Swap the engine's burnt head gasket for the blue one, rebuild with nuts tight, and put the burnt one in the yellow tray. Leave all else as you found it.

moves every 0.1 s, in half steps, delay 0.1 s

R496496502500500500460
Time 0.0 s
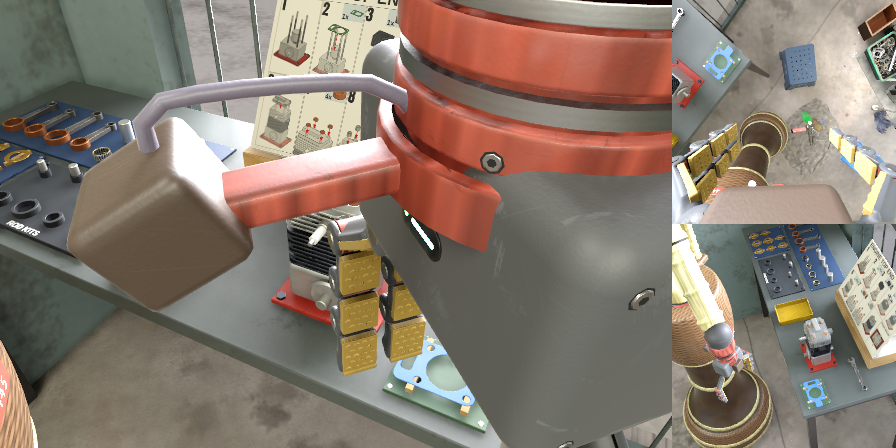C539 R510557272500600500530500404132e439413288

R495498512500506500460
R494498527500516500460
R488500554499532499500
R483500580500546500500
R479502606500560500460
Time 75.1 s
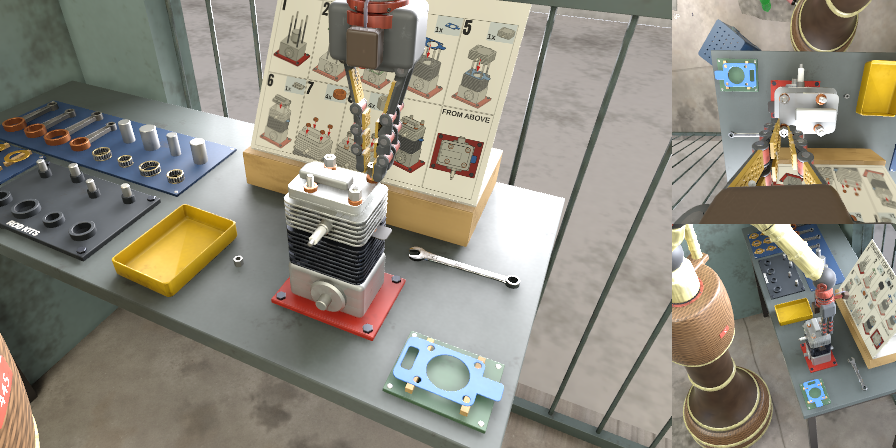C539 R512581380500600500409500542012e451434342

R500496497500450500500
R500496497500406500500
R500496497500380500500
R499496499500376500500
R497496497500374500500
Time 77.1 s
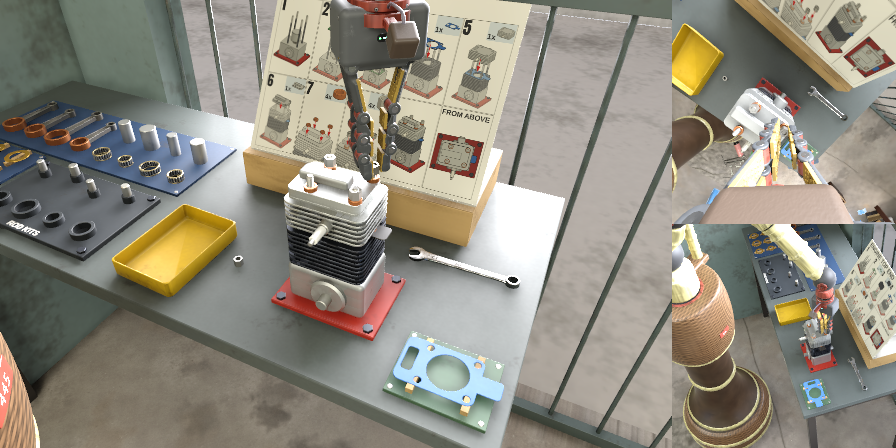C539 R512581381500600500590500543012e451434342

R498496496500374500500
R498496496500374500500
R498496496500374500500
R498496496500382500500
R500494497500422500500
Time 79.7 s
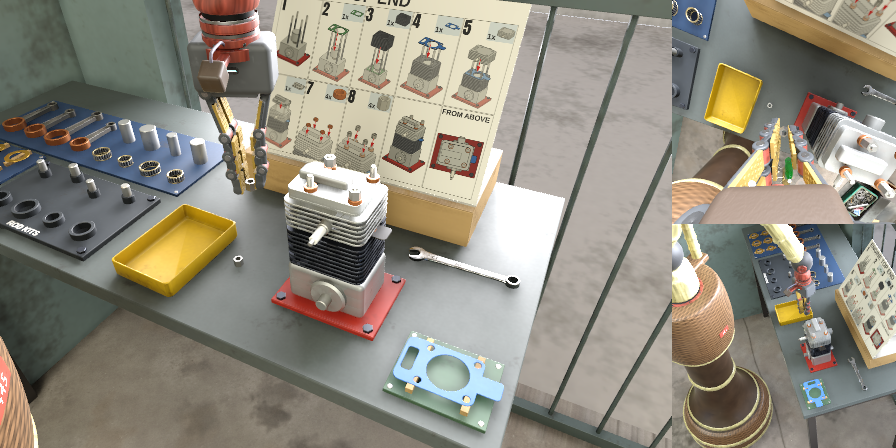C539 R472595391499600499599501485012e437435353

R497568494503542497500
R500568497503520497500
R500582497501508499500
R500586497
R500578497
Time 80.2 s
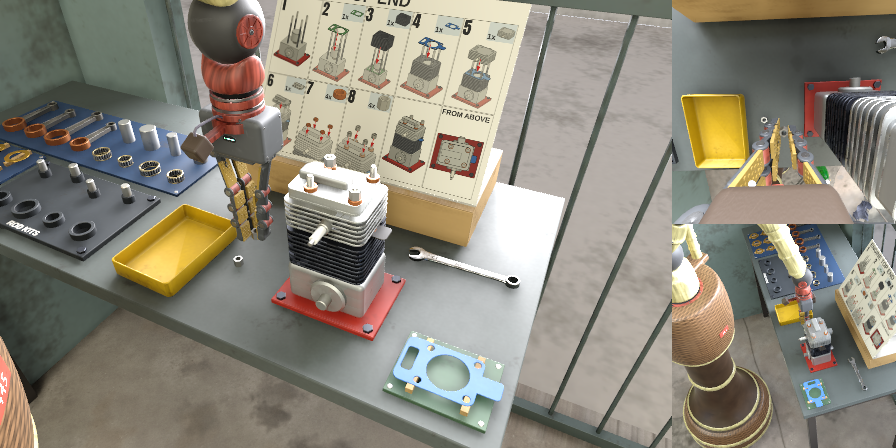C539 R472616391500600500588500453012e443450361

R500554497
R498534496
R498514496
hold
hold
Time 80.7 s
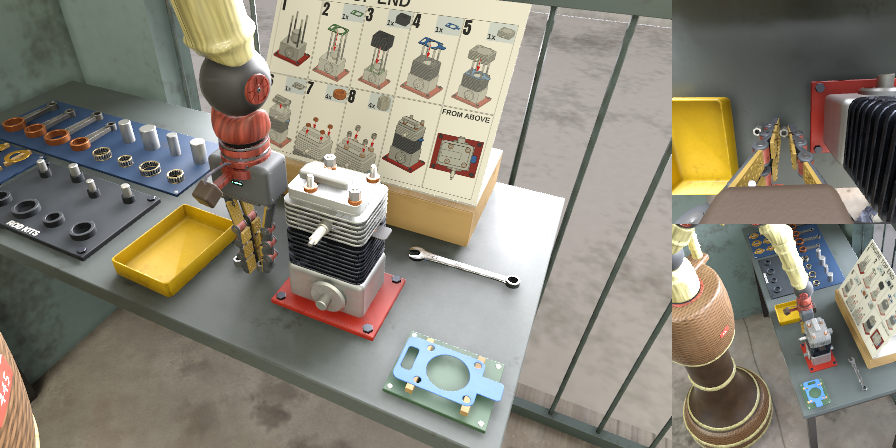C539 R472630391500600500588500453012e447462365

hold
R500498500
R499502499
R499506499
R499506499
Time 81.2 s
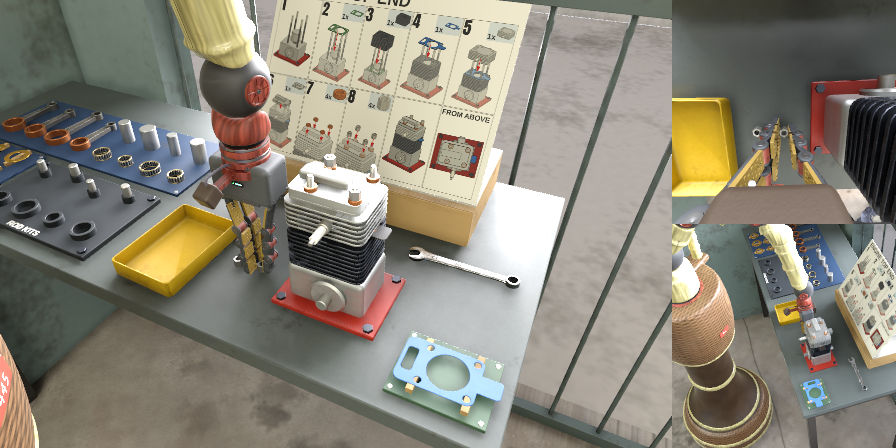C539 R472630391500600500588500453012e447462365

R500506497
R500506497
R499496499
hold
R500496497
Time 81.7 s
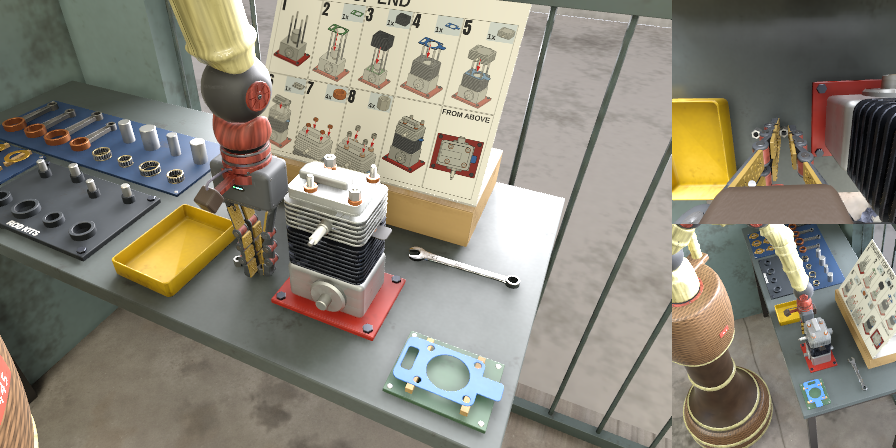C539 R472632391500600500588500453012e448464365

hold
hold
hold
R497496497500500500512
hold
hold
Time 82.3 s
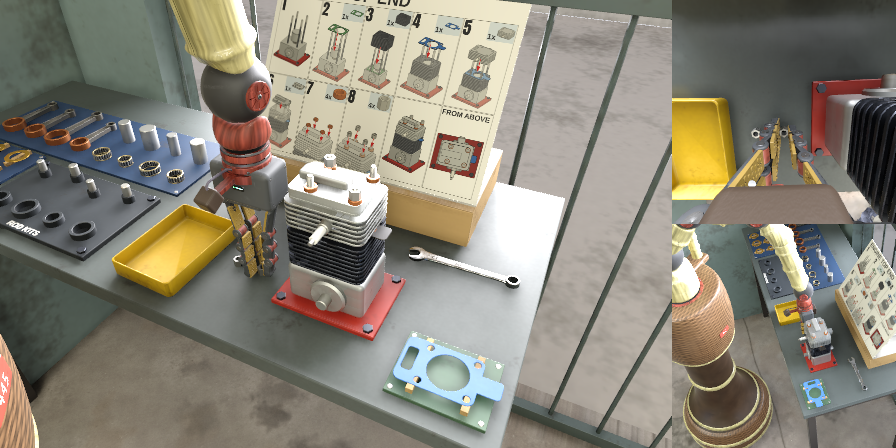C539 R472632391500600500588500453012e448463365

hold
hold
hold
hold
hold
R499480499
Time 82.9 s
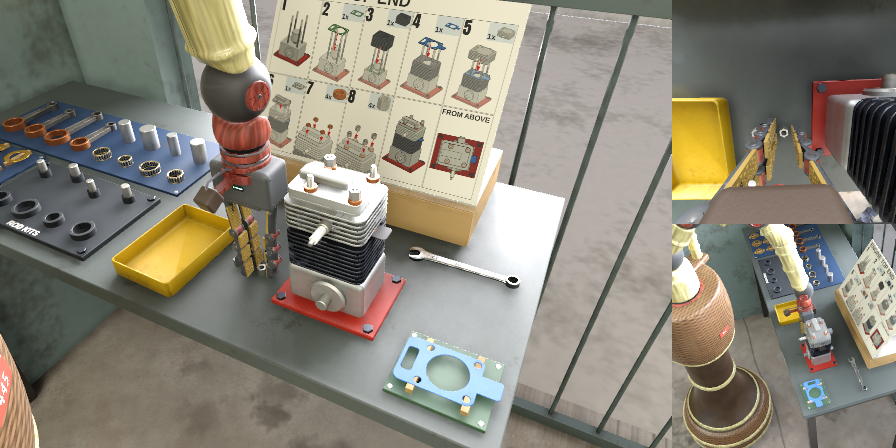C539 R472632391500600500588500453024e448463365

R499458499
R500424500
R498406496
R500402497
R498414496500502500500
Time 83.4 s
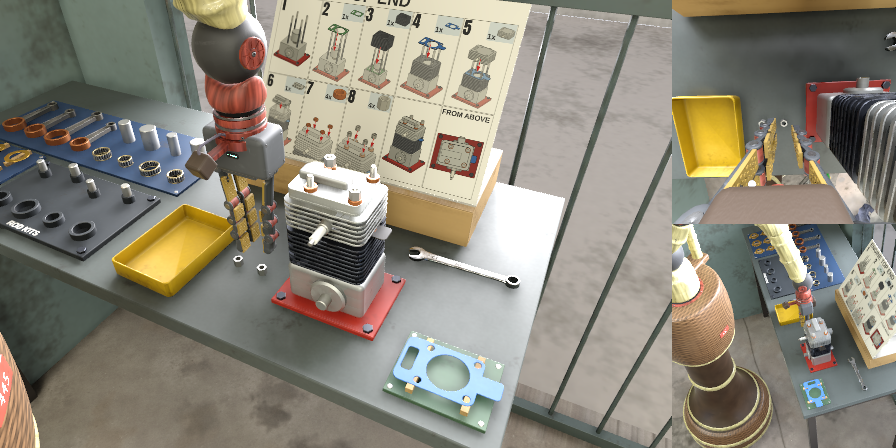C539 R472617391501600500588500453024e444453362

R500430500499516501500
R500444500499534501500
R499438499499562501500
R499422499500586500500
R499406499500602500500
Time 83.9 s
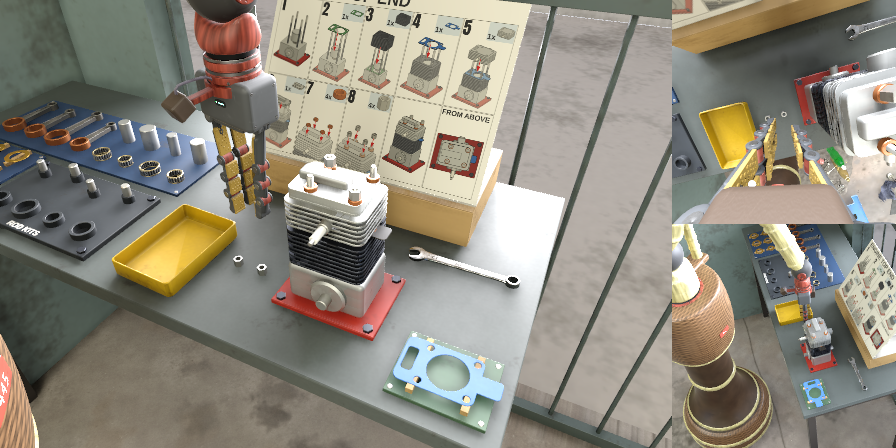C539 R472600391500600500571500429024e439440356

R498404496501610501500
R505408494501614501500
R512416492500614500500
R523432483499614501500
R536446476499614501500
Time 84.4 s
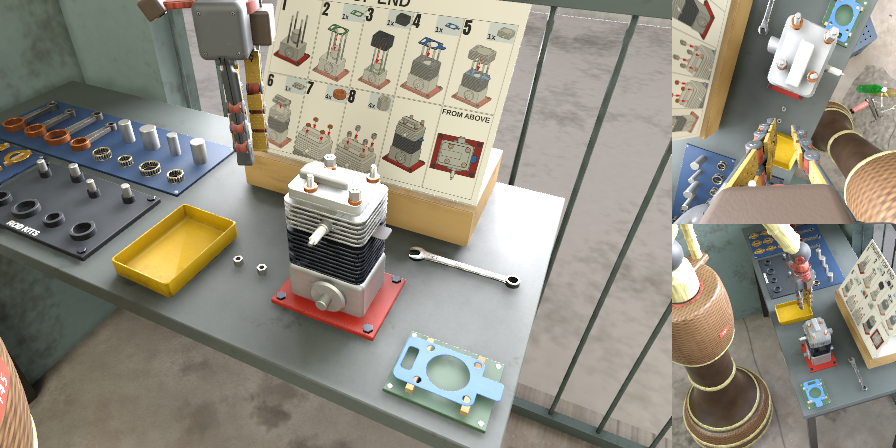C539 R474579390501600500483500401024e431425346

R551466463500614503500
R566478455500614500500
R574490449500614500500
R577494446500614500500
R577498446500612500500
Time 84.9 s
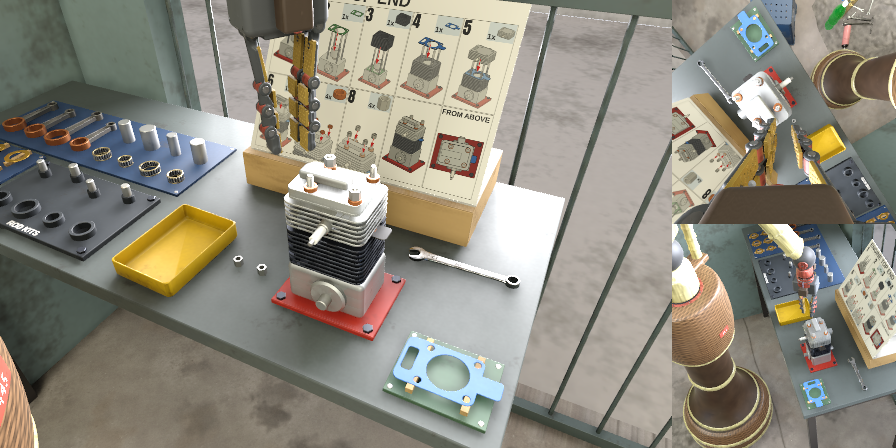C539 R489572380499600500408500460024e435422339

R574496449499608499500
R563500455499592499500
R549504464499572499500
R529512478500546497500
R514518488500524497500
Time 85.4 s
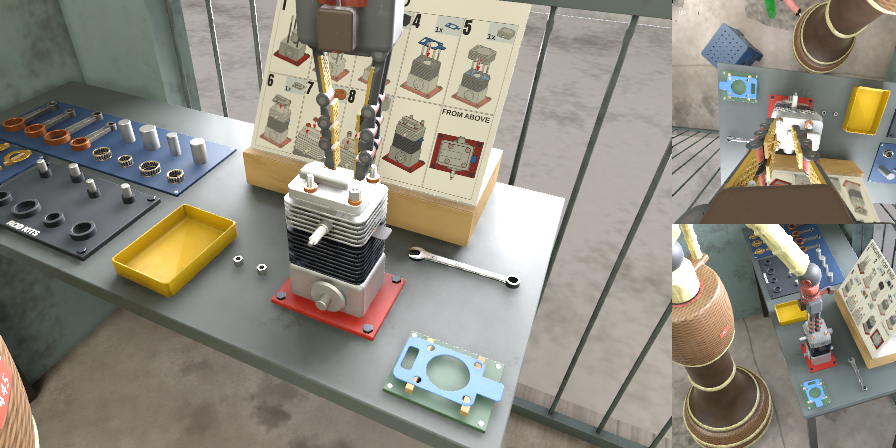C539 R505573370499600500407499538024e444425334

R503514494
hold
hold
R497496497
hold
hold
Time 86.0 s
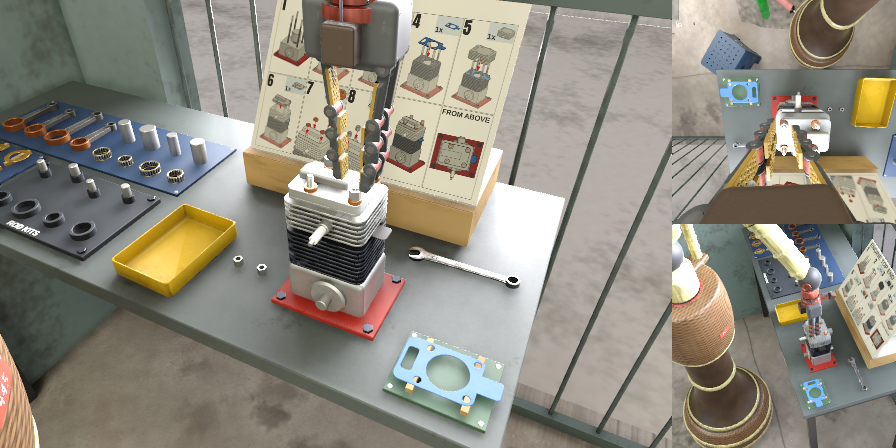C539 R506576369500600500410500543024e446427334

hold
R499506499500506500496
R497516497500510500500
R497524497
R500522497
R500512497500500500500
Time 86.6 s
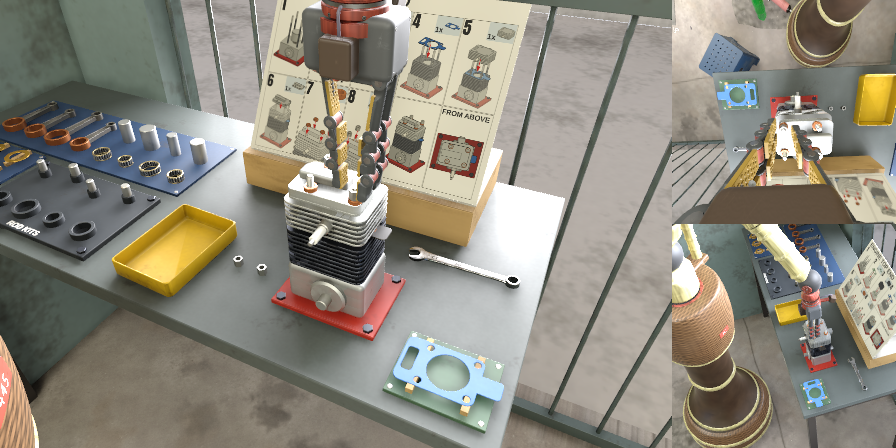C539 R506580369500600500412500547021e447429335

hold
hold
hold
hold
hold
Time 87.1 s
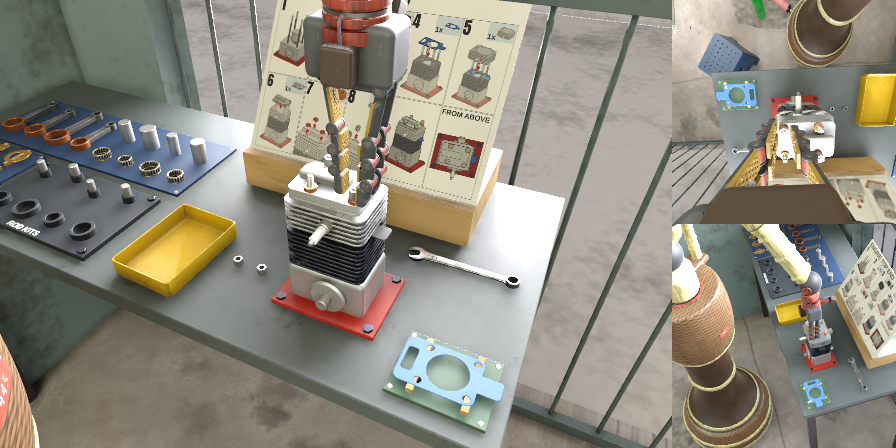C539 R506581369500600500412500547020e448430336

R499498499500500500497
hold
R497498497500500500488
hold
hold
hold
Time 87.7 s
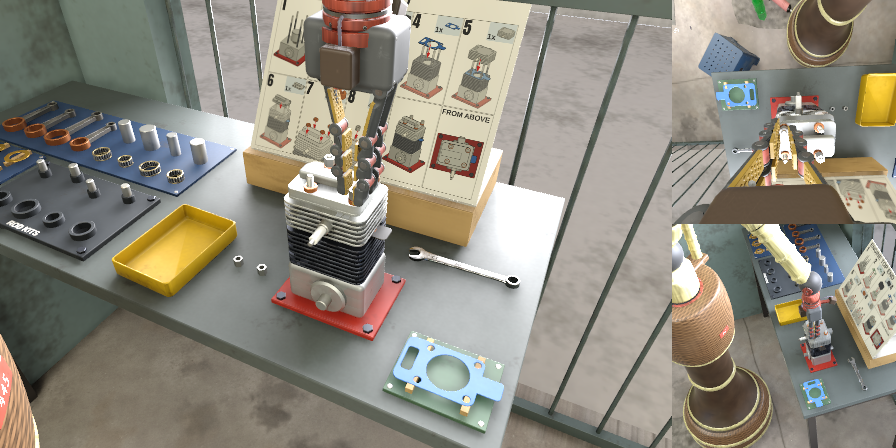C539 R506581369500600500412500547013e448430336

hold
R498496496
R498496496500474500500
R498496496500426500500
R498496496500388500500
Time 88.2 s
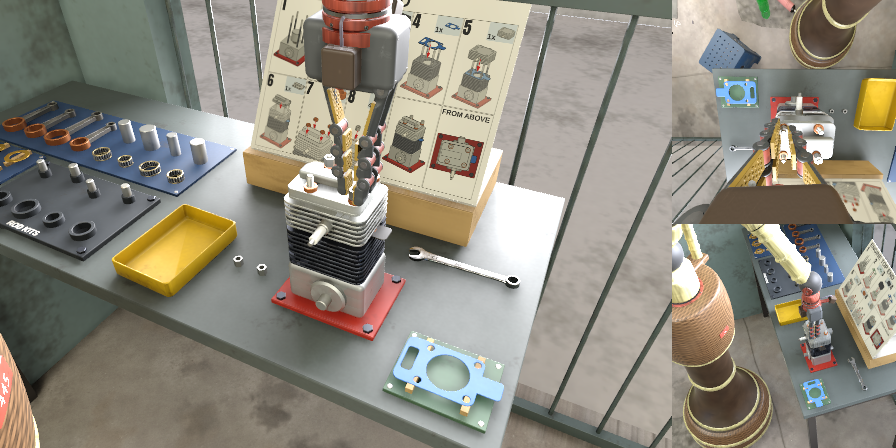C539 R506581369500600500407500537011e448430336

R498496496500374500500
R498496496500372500500
R498496496500370500500
R499496499500370500500
R499496499500372500500
